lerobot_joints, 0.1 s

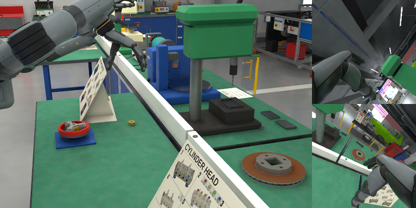R joints 83 104 -58 119 -97 87 -114, 480 -296 1256, 0 0 -100, 87 -50 0, 96, tips 17 -13 122, 29 106 123, 6 107 125, -18 107 121. L joints 41 46 -24 98 -32 -13 68, 717 143 1384, 96 -20 -21, -13 36 -92, 93, tips 17 9 123, 28 -98 126, 6 -103 125, -13 -40 67. Torso joints 745. Base. Camera -58 -1397 1559, 48 81 -34, 86 -52 -1
{"right_j1.pos": 83.5, "right_j2.pos": 103.9, "right_j3.pos": -58.1, "right_j4.pos": 119.0, "right_j5.pos": -97.4, "right_j6.pos": 87.4, "right_j7.pos": -114.1, "right_grip.pos": 100, "right_thumb_x.pos": 16.9, "right_thumb_y.pos": -12.7, "right_thumb_z.pos": 121.9, "right_index_x.pos": 29.1, "right_index_y.pos": 106.0, "right_index_z.pos": 123.5, "right_middle_x.pos": 5.6, "right_middle_y.pos": 107.0, "right_middle_z.pos": 124.6, "right_ring_x.pos": -18.0, "right_ring_y.pos": 106.8, "right_ring_z.pos": 121.1, "left_j1.pos": 41.0, "left_j2.pos": 46.1, "left_j3.pos": -24.4, "left_j4.pos": 97.9, "left_j5.pos": -32.0, "left_j6.pos": -12.6, "left_j7.pos": 68.3, "left_grip.pos": 96, "left_thumb_x.pos": 16.8, "left_thumb_y.pos": 8.8, "left_thumb_z.pos": 123.1, "left_index_x.pos": 28.2, "left_index_y.pos": -97.9, "left_index_z.pos": 126.0, "left_middle_x.pos": 5.6, "left_middle_y.pos": -102.5, "left_middle_z.pos": 124.7, "left_ring_x.pos": -13.1, "left_ring_y.pos": -39.9, "left_ring_z.pos": 66.6, "t1.pos": 744.5, "forward.pos": 0.0, "left.pos": 0.0, "turn_left.pos": 0.0}

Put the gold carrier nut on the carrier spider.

{"right_j1.pos": 83.5, "right_j2.pos": 103.8, "right_j3.pos": -58.1, "right_j4.pos": 119.1, "right_j5.pos": -97.4, "right_j6.pos": 87.4, "right_j7.pos": -114.0, "right_grip.pos": 100, "right_thumb_x.pos": 16.8, "right_thumb_y.pos": -12.7, "right_thumb_z.pos": 121.9, "right_index_x.pos": 29.1, "right_index_y.pos": 105.9, "right_index_z.pos": 123.5, "right_middle_x.pos": 5.6, "right_middle_y.pos": 107.0, "right_middle_z.pos": 124.6, "right_ring_x.pos": -18.0, "right_ring_y.pos": 106.8, "right_ring_z.pos": 121.1, "left_j1.pos": 43.1, "left_j2.pos": 51.3, "left_j3.pos": -28.8, "left_j4.pos": 98.9, "left_j5.pos": -16.4, "left_j6.pos": -18.2, "left_j7.pos": 58.0, "left_grip.pos": 96, "left_thumb_x.pos": 16.8, "left_thumb_y.pos": 8.9, "left_thumb_z.pos": 123.4, "left_index_x.pos": 28.5, "left_index_y.pos": -102.2, "left_index_z.pos": 124.4, "left_middle_x.pos": 5.6, "left_middle_y.pos": -102.7, "left_middle_z.pos": 124.8, "left_ring_x.pos": -13.2, "left_ring_y.pos": -40.1, "left_ring_z.pos": 66.3, "t1.pos": 745.0, "forward.pos": 0.0, "left.pos": 0.0, "turn_left.pos": 0.0}
